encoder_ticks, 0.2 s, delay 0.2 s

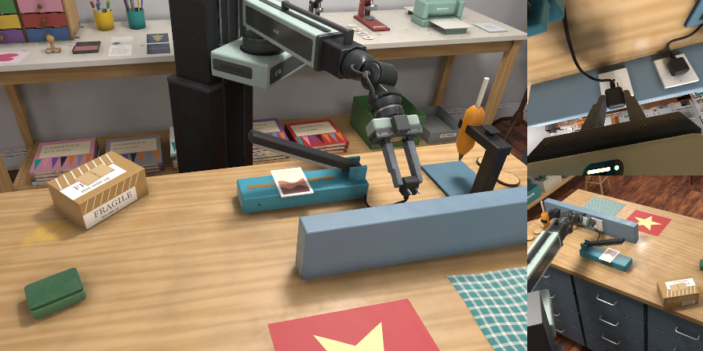R joints 30 67 -18 -40 -156, 703 -437 1010, 56 -56 -61, 71 71 1, 35. Torso joints 666. Camera 837 -1251 1550, -43 70 -58, 84 54 2
2390,67,1840,1595,273,35,666

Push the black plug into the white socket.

2389,67,1839,1595,274,25,643
